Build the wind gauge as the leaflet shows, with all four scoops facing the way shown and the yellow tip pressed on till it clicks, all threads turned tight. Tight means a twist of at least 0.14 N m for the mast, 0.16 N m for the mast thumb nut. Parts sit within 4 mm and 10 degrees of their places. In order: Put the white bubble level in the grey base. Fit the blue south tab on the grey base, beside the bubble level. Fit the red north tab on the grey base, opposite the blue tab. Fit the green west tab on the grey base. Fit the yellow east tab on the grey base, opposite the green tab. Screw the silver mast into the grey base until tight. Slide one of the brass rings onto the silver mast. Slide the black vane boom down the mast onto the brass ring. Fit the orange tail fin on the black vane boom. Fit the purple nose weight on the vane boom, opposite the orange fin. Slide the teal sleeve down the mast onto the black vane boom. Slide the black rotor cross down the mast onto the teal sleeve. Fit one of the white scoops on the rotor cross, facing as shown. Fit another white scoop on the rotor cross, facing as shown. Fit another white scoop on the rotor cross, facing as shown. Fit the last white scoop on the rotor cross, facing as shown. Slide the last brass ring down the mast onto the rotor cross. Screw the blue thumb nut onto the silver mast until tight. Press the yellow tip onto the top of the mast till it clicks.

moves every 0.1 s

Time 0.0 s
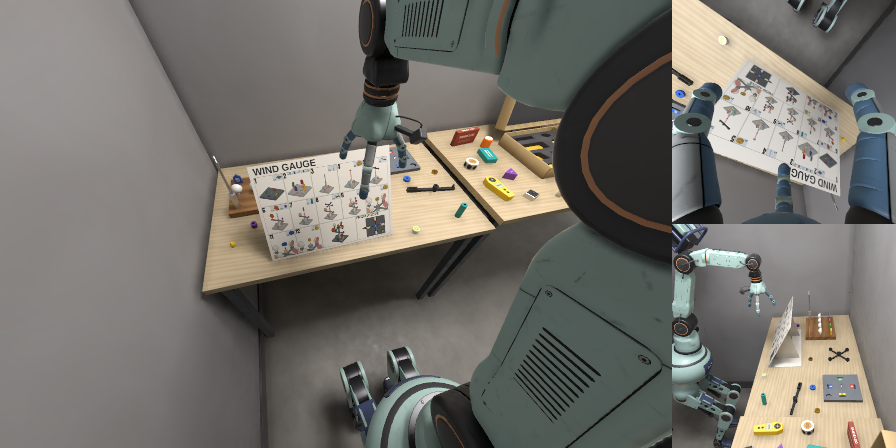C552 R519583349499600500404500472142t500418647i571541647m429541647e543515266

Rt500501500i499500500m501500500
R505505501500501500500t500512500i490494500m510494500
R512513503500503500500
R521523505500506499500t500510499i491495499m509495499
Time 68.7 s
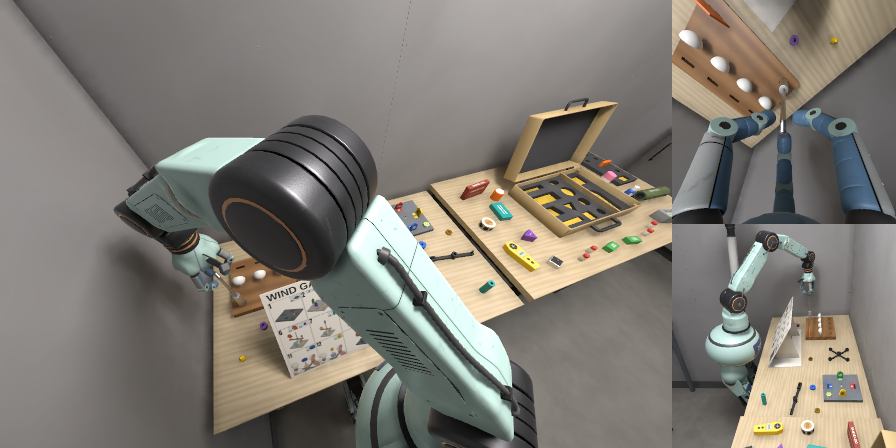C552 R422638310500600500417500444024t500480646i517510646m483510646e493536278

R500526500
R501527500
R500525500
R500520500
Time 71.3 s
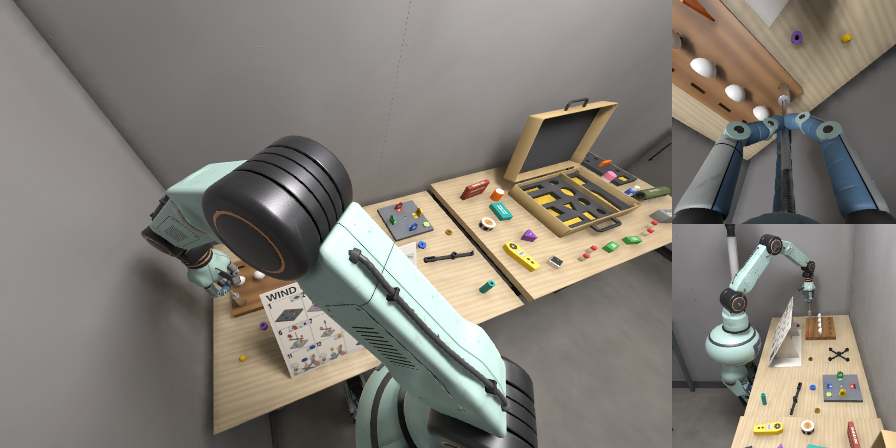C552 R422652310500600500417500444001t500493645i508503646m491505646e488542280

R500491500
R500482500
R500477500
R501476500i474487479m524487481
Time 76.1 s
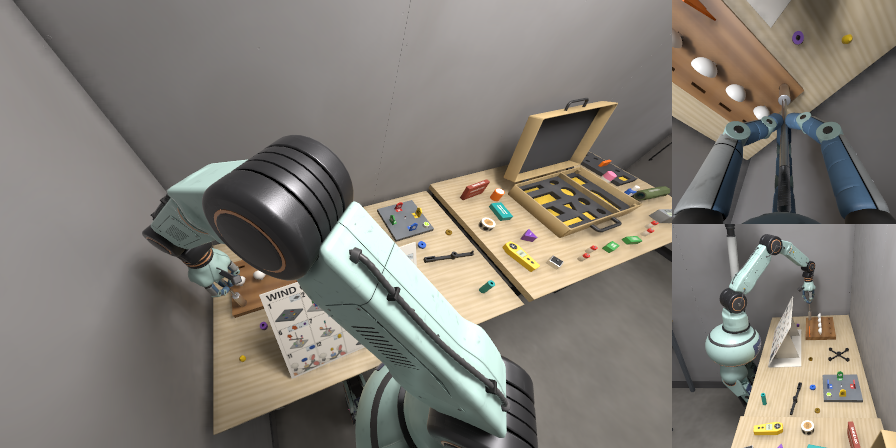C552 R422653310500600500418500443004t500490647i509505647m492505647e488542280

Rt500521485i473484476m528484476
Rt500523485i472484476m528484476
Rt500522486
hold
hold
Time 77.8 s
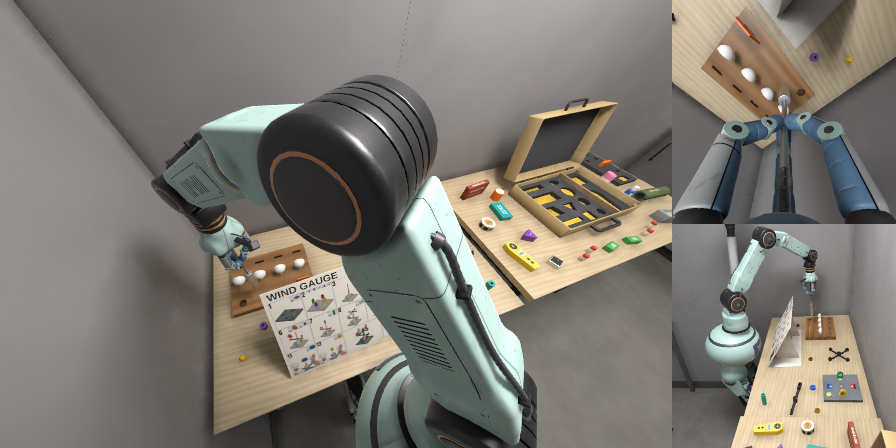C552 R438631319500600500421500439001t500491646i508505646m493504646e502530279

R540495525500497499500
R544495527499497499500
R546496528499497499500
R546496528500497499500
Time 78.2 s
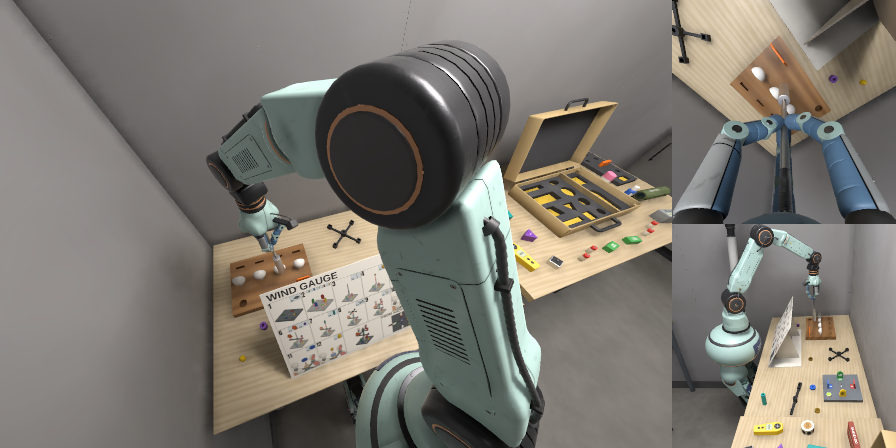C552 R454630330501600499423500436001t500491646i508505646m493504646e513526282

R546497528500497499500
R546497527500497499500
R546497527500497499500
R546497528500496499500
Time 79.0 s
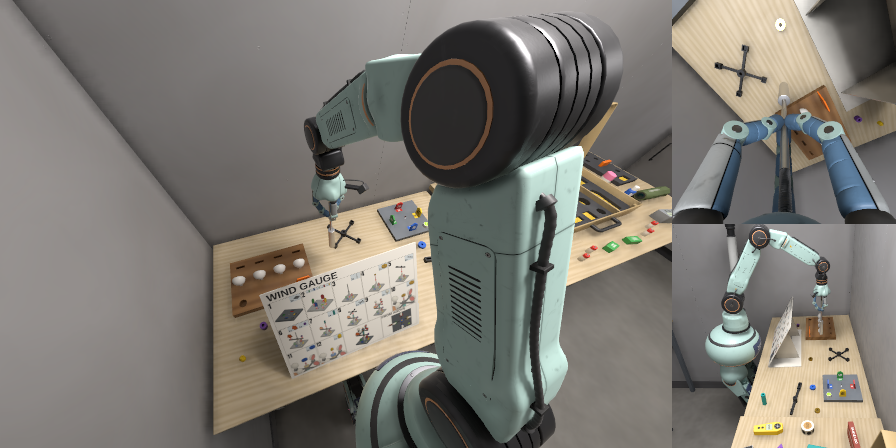C552 R498628356501600498432500427001t500491646i508505646m493504646e529523289

R546499528500496500500
R546500528500496500500
R546501529500495500500
R545500529501495500500
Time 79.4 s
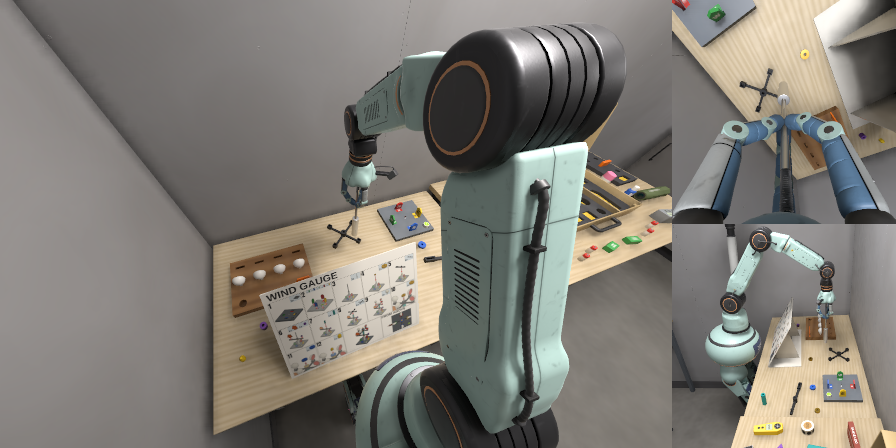C552 R518628369500600498437499422001t500491646i508505646m493504646e535526295

R546500529501495499500
R546501529500495499500
R546501529500495500500
R545502529501495500500
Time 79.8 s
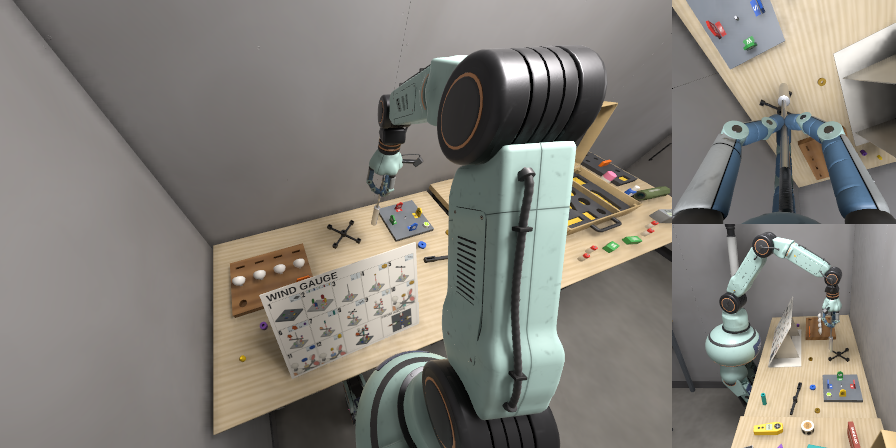C552 R538628382500600498443499418001t500491646i508505646m493504646e542530303

R545504528501495500500
R545505527501495499500
R544507527501496499500
R541510526501496500500
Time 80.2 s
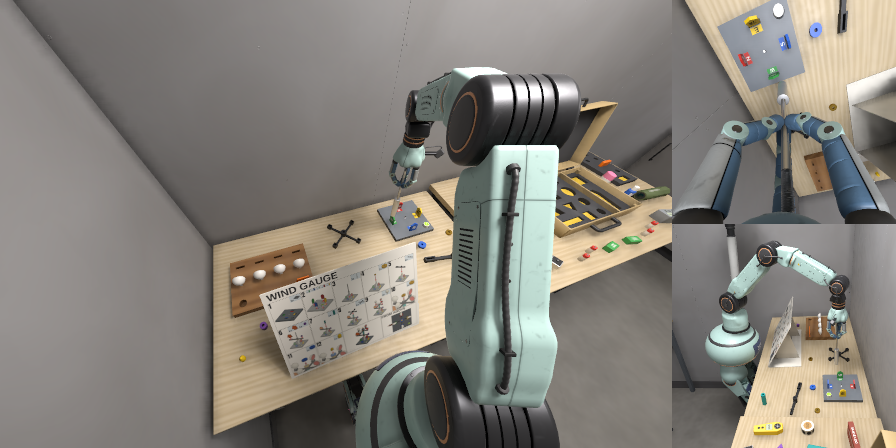C552 R555631393501600499448499414001t500491646i508505646m493504646e550539312

R536513523501496500500
R532515520501496499500
R526516516501496499500
R520516512500497500500
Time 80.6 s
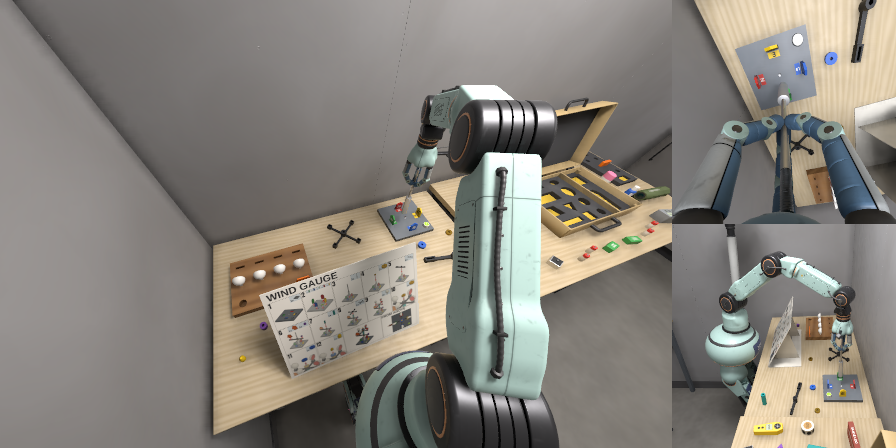C552 R570637402501600500454500411001t500491646i508505646m493504646e557549320

R514514508500498500500
R510512505
R505509503501499499500m528486478
R502507502
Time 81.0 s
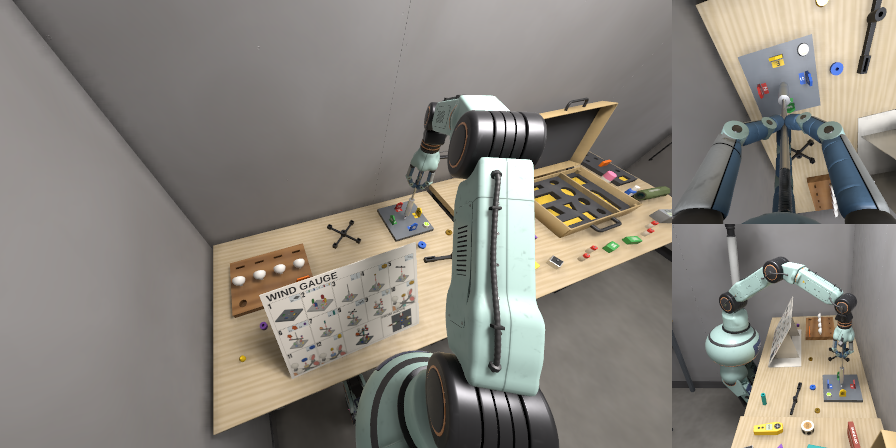C552 R574643405501600500456500410001t500491646i508505646m493504646e560554323

hold
R500501500
hold
hold
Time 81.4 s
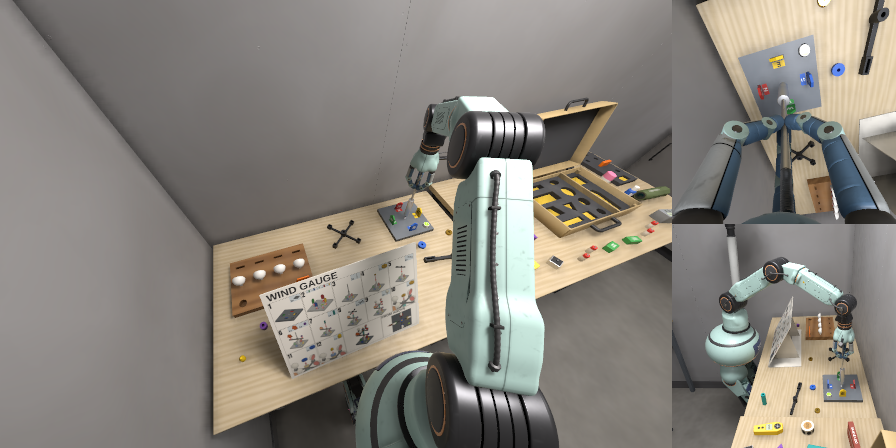C552 R575644405501600500456501410001t500492645i508505646m493504646e560554324

hold
hold
hold
hold
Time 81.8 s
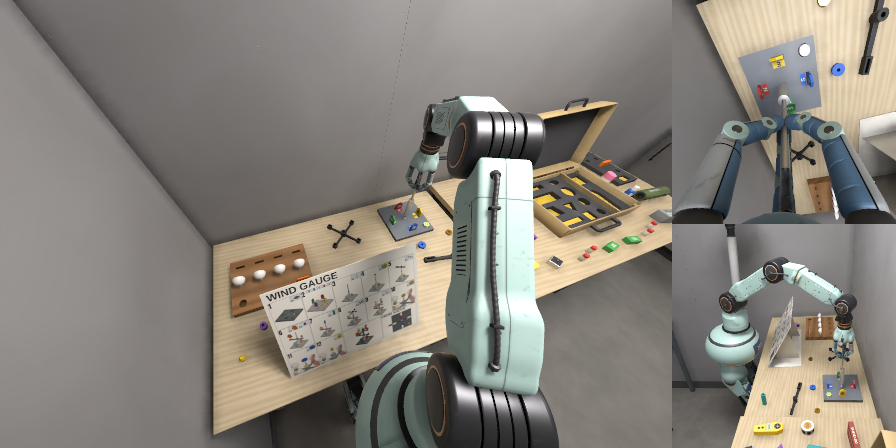C552 R575644405501600500456501410001t500492645i508505646m493504646e560554324

hold
hold
hold
hold
R500501500
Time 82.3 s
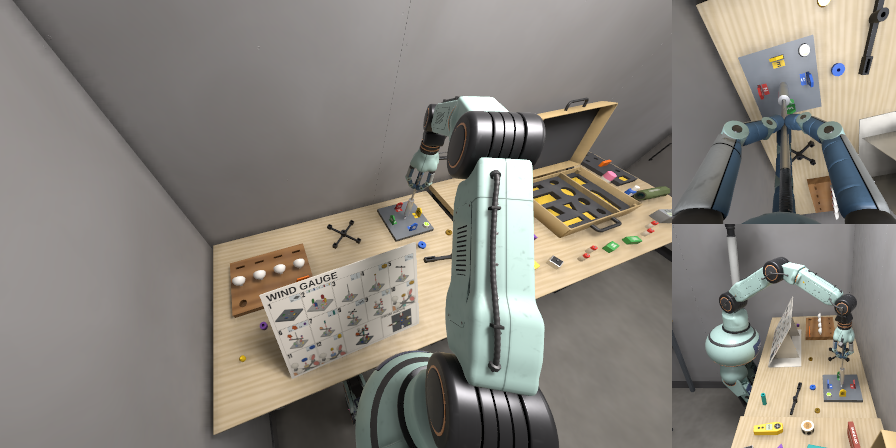C552 R575644405501600500456501410001t500492645i508505646m493504646e560554324

R500502500500500501500
R500503500499500501500
R500503500
R499503501
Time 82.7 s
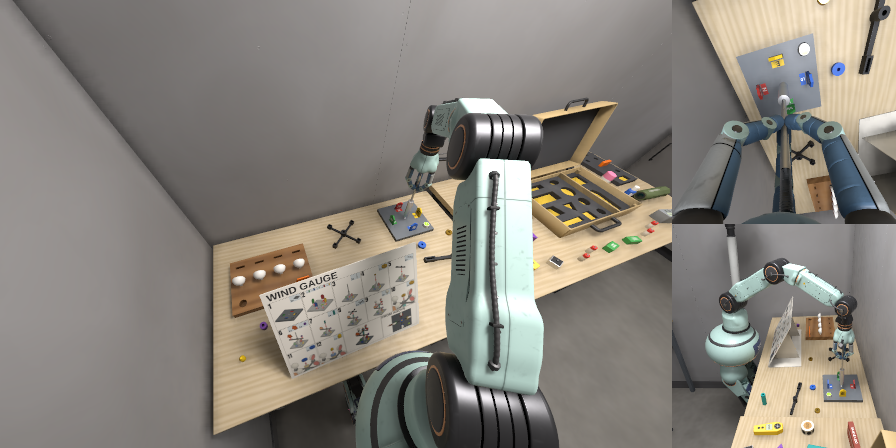C552 R574645405501600499456499410001t500492645i508505646m493504646e560555324

R499503500
R499503500499500500500
R500503500
R500504500
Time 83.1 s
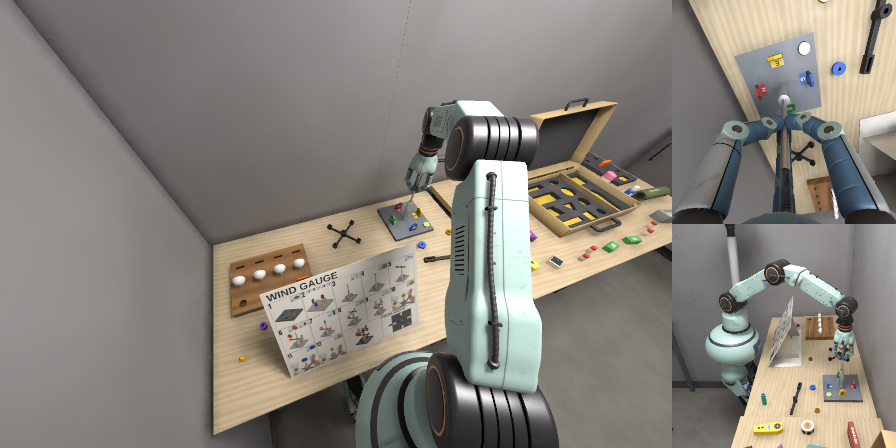C552 R574647405501600498456499410001t500492645i508505646m493504646e560556325

R500500500
R500499500
hold
hold
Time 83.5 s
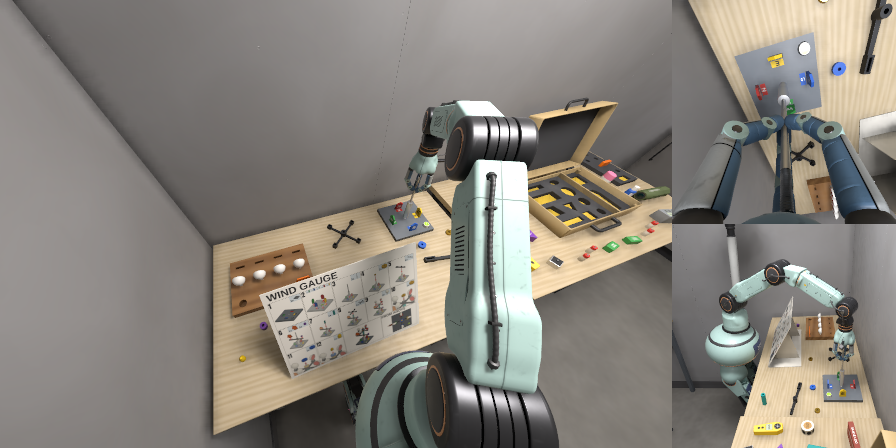C552 R574647405501600498456499410001t500492645i508505646m493504646e560557325

hold
hold
R500500500500501500500
R500500500500507500500
R500500500501514500500
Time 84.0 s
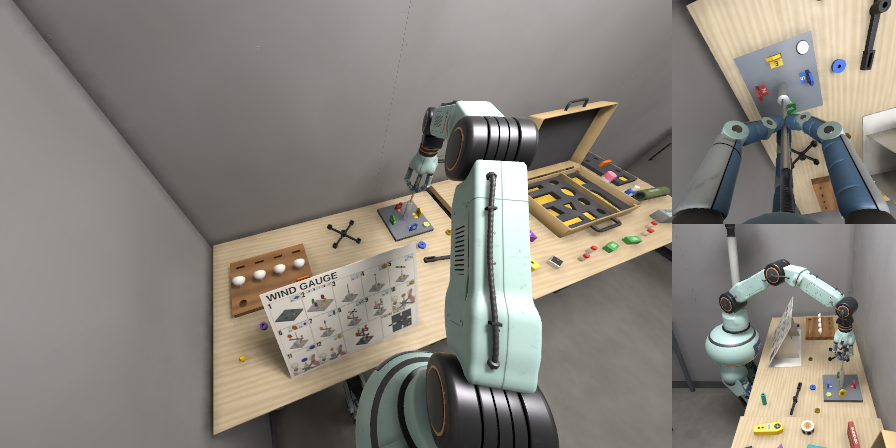C552 R574647405500600498452499412001t500492645i508505646m493504646e560557325

R500500500501518500500
R500501500500519500500
R500502500500516500500
R500503500500513499500
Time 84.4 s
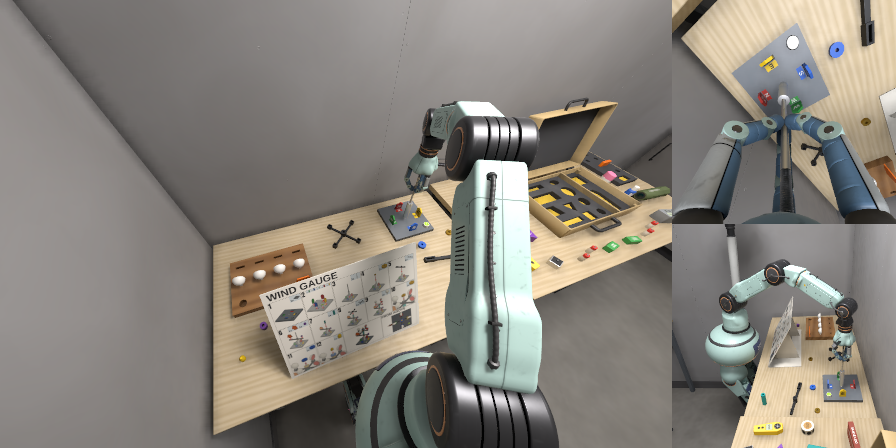C552 R574647405500600499431499428001t500492645i508505646m493504646e560557325

R500503500501508500500
R500503500
R500502500
R500503500
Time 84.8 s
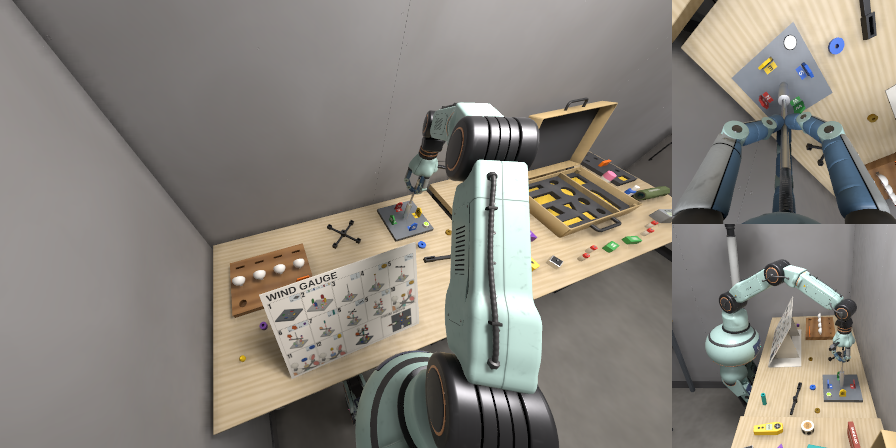C552 R574649405500600500426500433001t500491646i508505646m493504646e560557325

R499499500
hold
hold
hold
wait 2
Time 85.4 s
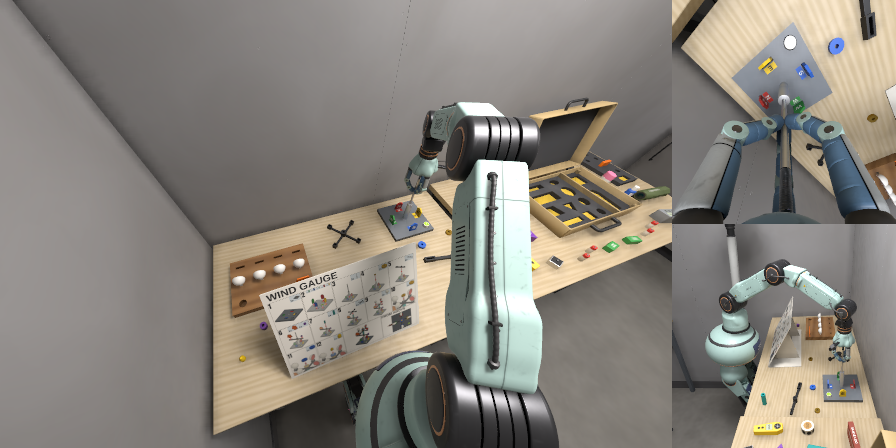C552 R575649405500600500426500433001t500491646i508505646m493504646e560556325

R499499501501517500500
R499500500501535500500
R500499500500547500500i471485476m526485479
R500499500500555500500
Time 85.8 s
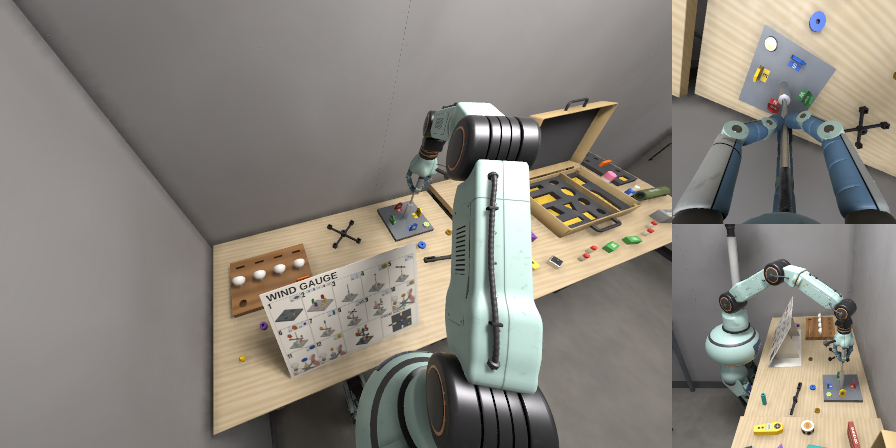C552 R575649405500600500402500482001t500491646i509504646m494505646e560556325

R500500500500557500500
R500499500500557500500
R500499500500559500500
R499500500500559500500i470486475
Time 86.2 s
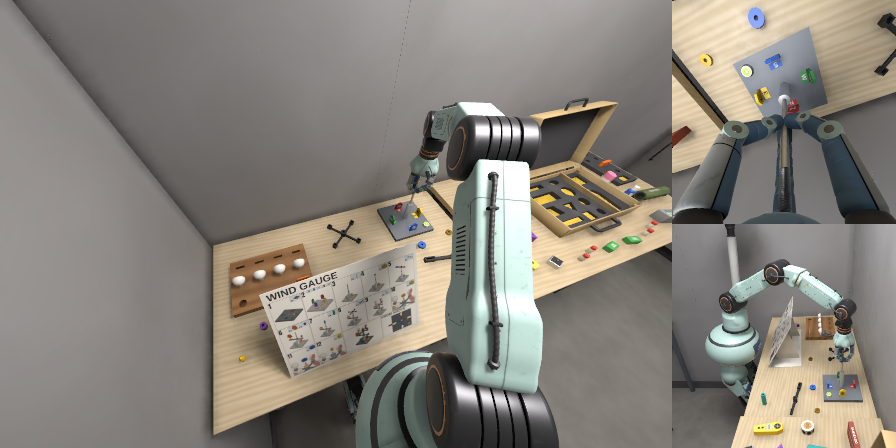C552 R575649405500600500423500564001t500491646i509504646m494505646e560556325

R499500500500557500500
R499499500500558499500
R499499500500559499500
R499500501500558500500
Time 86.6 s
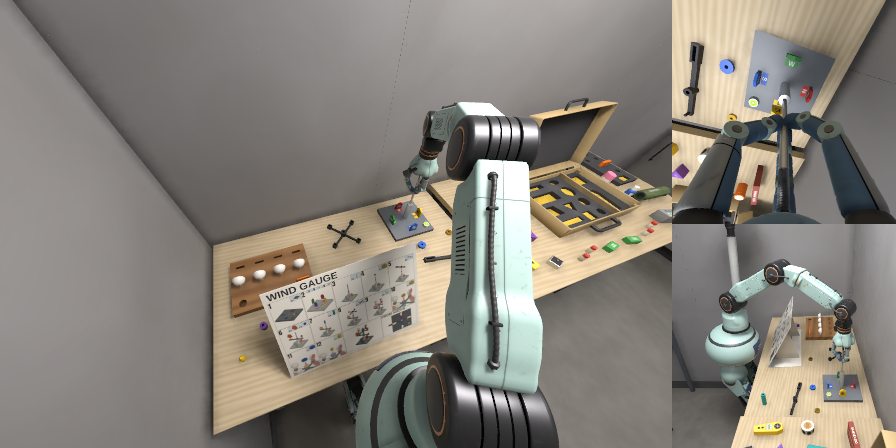C552 R575649405500600500501500600001t500491646i509504646m494505646e560556325

R499500501501558500500
R499499501501558500500i470487476m526484478
R499499501501558500500
R499500501500558500500
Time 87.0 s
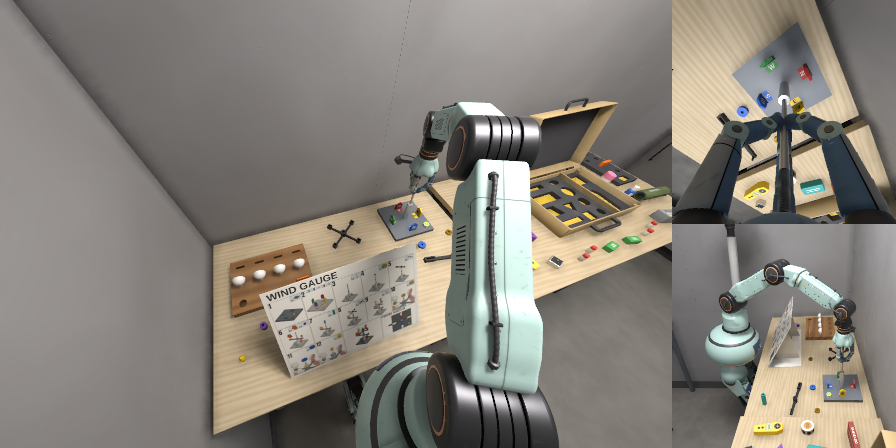C552 R575649405500600500577500563001t500491646i508504646m493505646e560556325

R499500501500557500500
R499500501500558500500
R500499501501558499500
R500499501501558499500
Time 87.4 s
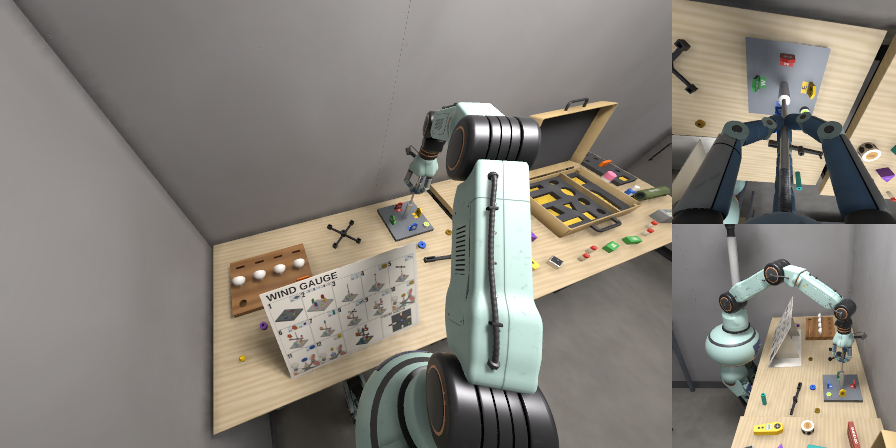C552 R575649404500600500600500492001t500492646i508504646m493505646e560556325

R500500501501558500500
R500500501500558500500
R500499501500558500500
R500499501500556499500
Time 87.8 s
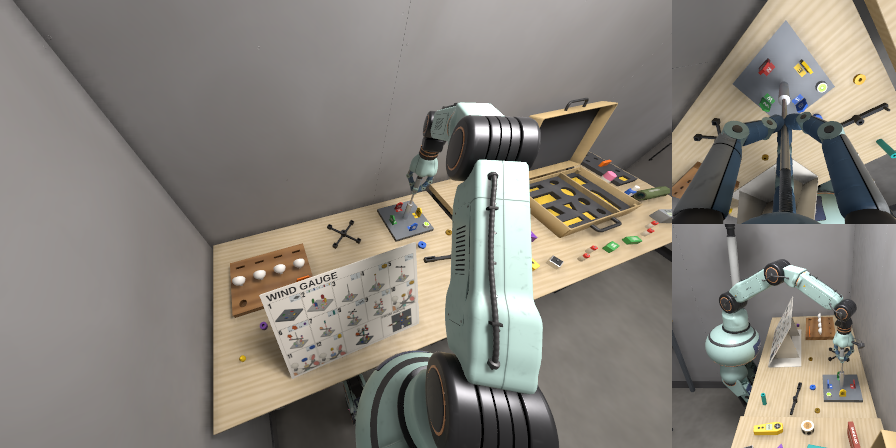C552 R575649405500600500549500413001t500492645i508504646m493505646e560556325

R500500501500550499500
R500500501501540500500t501521486i470487476m526483478
R500499500501523500500
hold
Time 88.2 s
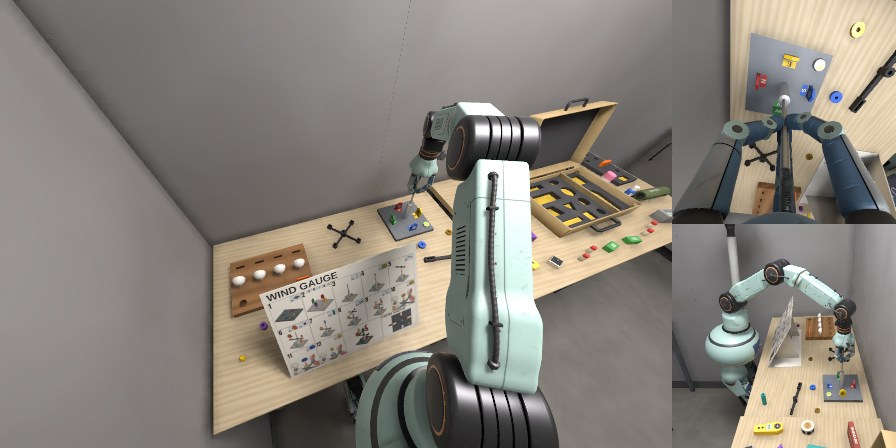C552 R575649405500600500503500400001t500492645i508505646m493505646e560556325

hold
R500499501500500500500
hold
hold
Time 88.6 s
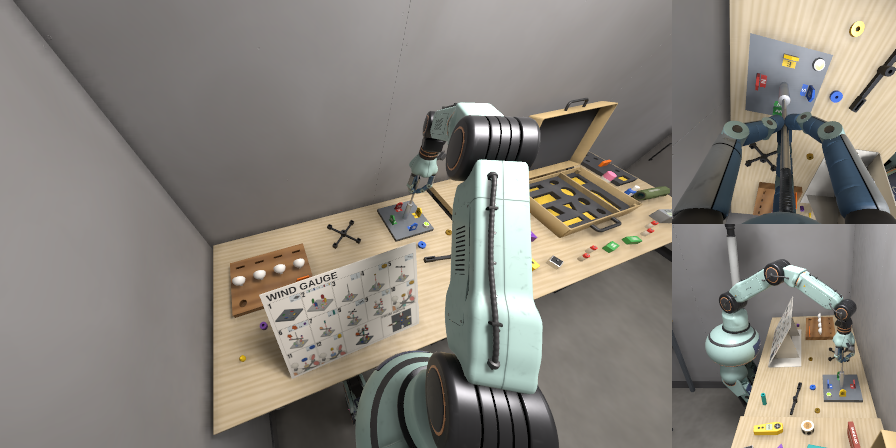C552 R575649405500600500503500400001t500492645i508505646m493505646e560556325

R500500500500497500500t501516490i476489483m520486484
R501500500500491500500t500506497i491496496m507495496
R501500500500479500500t500499500i501500500m499501500
R500500500500466500500t500497500i503501500m498502500
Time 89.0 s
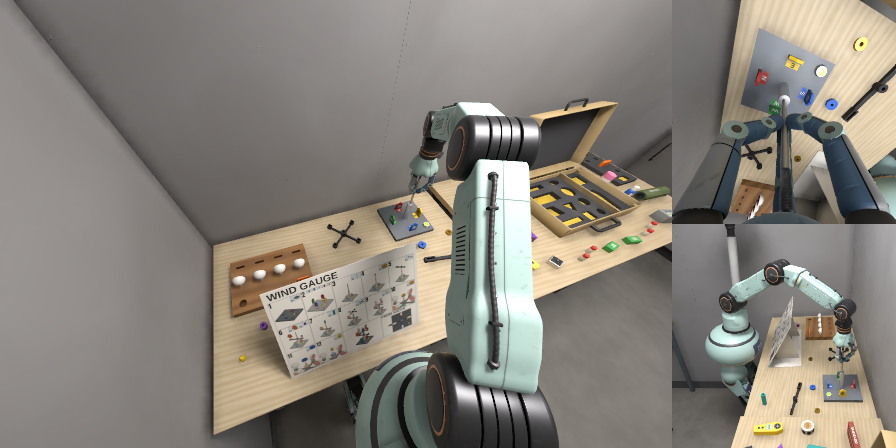C552 R575649405500600500526500403005t500490646i509506647m491505647e560556325

R500500500500454500500t500496499i504501499m498502499
R500500500500446500500
R500500500499443500500t500499500i501501500m499501500
R500500500499442500500
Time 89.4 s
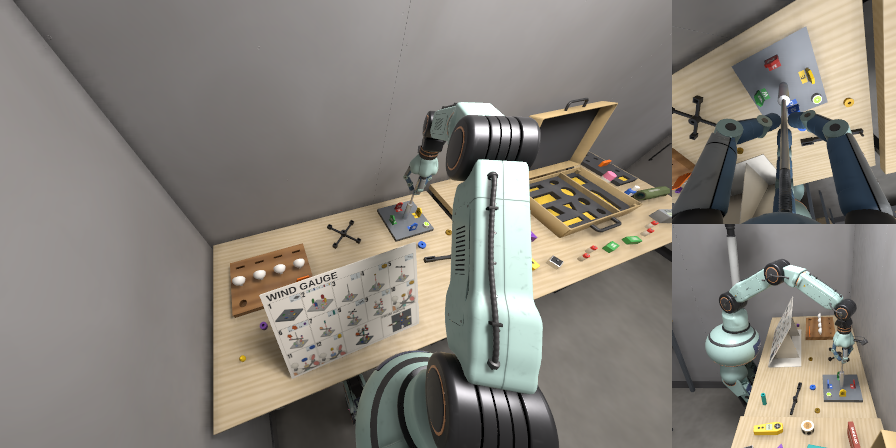C552 R575649405500600500581500442010t500487645i512507646m489507646e560556325

R500501500500442501500t500499501m498501501
R500500500500443501500t500498501i501500500m498501500
R500500500500442500500
R500500500500442500500
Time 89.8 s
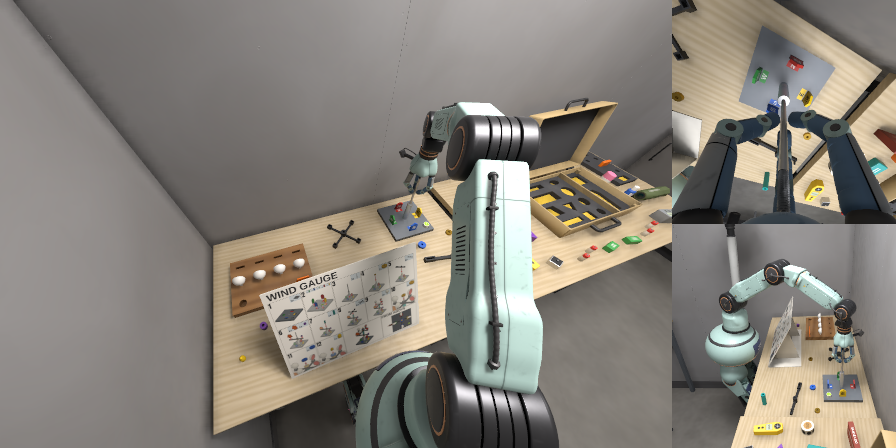C552 R575649405500600500593500536013t500486646i513507646m488508646e560556325

R500500500499442500500t500499500
R500500500499443500500
R500500500500443501500
R500500500500443501500
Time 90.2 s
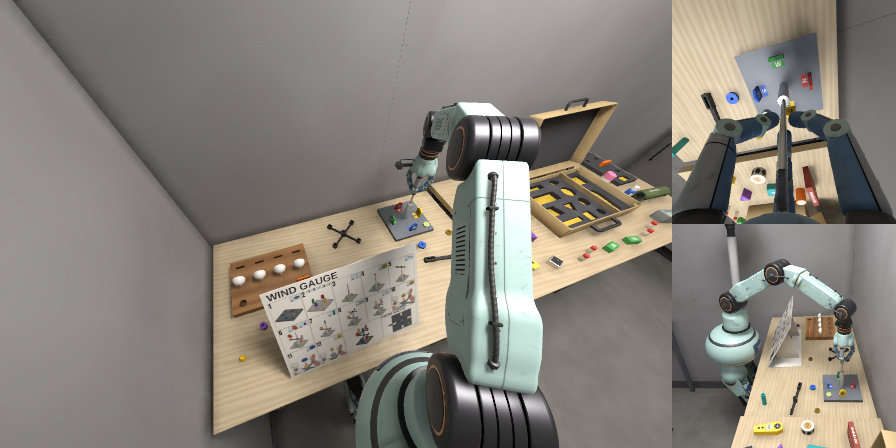C552 R575649405500600500533500595014t500485646i513507646m487508646e560556325

R500500500500442500500i500501501
R500500500500443500500
R500500500500443500500
R500500500499443500500
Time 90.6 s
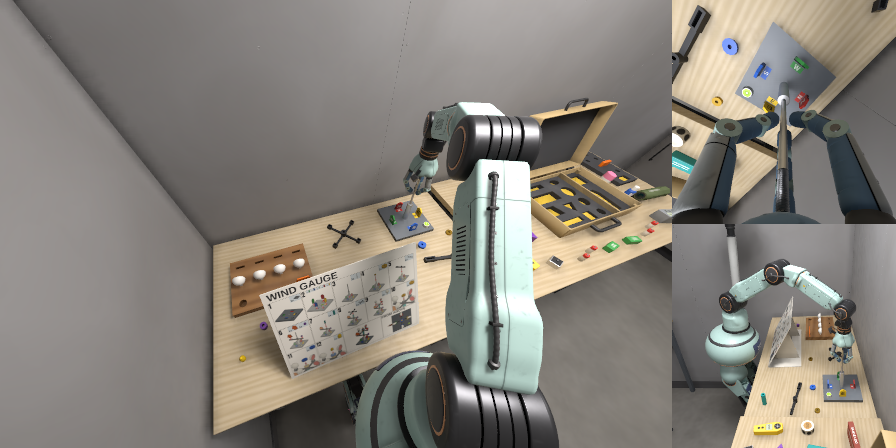C552 R575649405500600500449500586015t500485646i513508647m487508646e560556325

R500500500499443500500
R500500500500443500500
R500500500500442500500
R500500500500442500500
